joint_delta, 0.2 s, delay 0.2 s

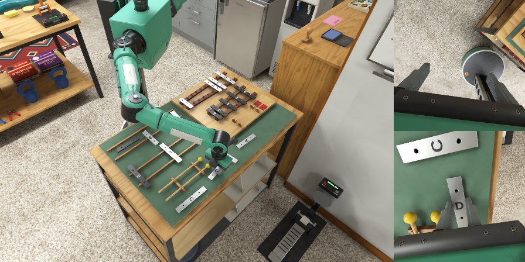R joints 88 59 -102 64 -85 77 -65, 658 -573 22, -1 0 -100, 94 -35 -1, 23. L joints 115 78 -84 122 -68 113 -132, 402 397 311, 0 0 -100, 0 -100 0, 110. Torso joints 605. Base. Camera 788 -1220 1054, -22 62 -76, 94 33 0

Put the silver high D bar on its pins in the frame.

R557534514596486562625492
